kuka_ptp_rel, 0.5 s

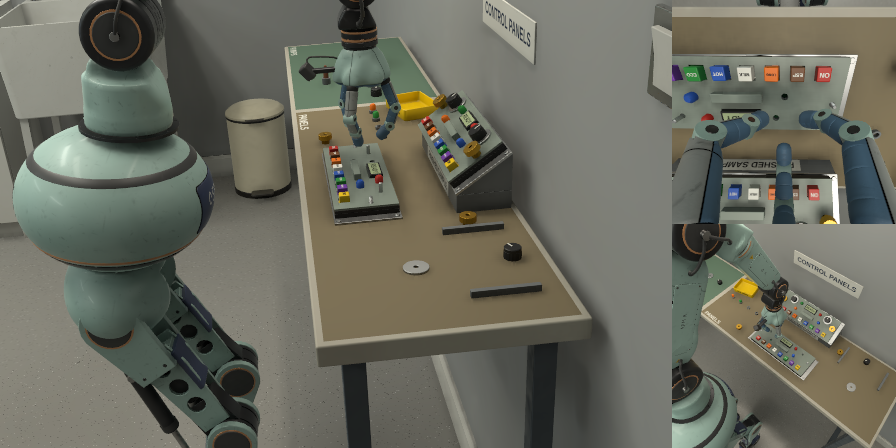R joints 4 16 129 0 28 -64, 356 -27 69, 0 -1 -100, 50 87 -1, 38, tips 0 -27 147, 23 13 147, -23 13 146. Torso joints 289. Base. Camera 231 -1361 542, 4 90 -43, 99 -8 -7

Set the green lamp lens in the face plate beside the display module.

PTP_REL {A1 -20.77, A2 4.81, A3 -8.68, A4 -4.98, A5 3.92, A6 24.36}
GRIP(38.2)
